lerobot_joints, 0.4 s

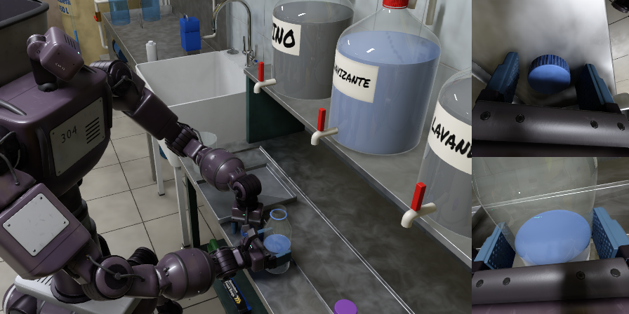R joints 48 4 -66 54 -109 -23 -27, 639 184 801, 67 74 0, 74 -67 -1, 94. L joints 19 35 -25 97 -143 91 128, 509 280 735, 0 -1 -100, -99 -13 0, 72. Torso joints 240. Camera 900 -768 1750, -32 78 -55, 93 37 -1
{"right_j1.pos": 48.2, "right_j2.pos": 4.4, "right_j3.pos": -65.9, "right_j4.pos": 54.0, "right_j5.pos": -109.1, "right_j6.pos": -23.0, "right_j7.pos": -27.1, "right_grip.pos": 100, "left_j1.pos": 19.5, "left_j2.pos": 35.2, "left_j3.pos": -25.2, "left_j4.pos": 97.3, "left_j5.pos": -143.0, "left_j6.pos": 91.4, "left_j7.pos": 128.2, "left_grip.pos": 77, "t1.pos": 239.7}

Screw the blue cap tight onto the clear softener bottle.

{"right_j1.pos": 48.3, "right_j2.pos": 4.4, "right_j3.pos": -66.0, "right_j4.pos": 54.0, "right_j5.pos": -109.2, "right_j6.pos": -23.1, "right_j7.pos": -26.9, "right_grip.pos": 74, "left_j1.pos": 19.5, "left_j2.pos": 35.2, "left_j3.pos": -25.2, "left_j4.pos": 97.3, "left_j5.pos": -143.0, "left_j6.pos": 91.4, "left_j7.pos": 128.2, "left_grip.pos": 15, "t1.pos": 239.7}
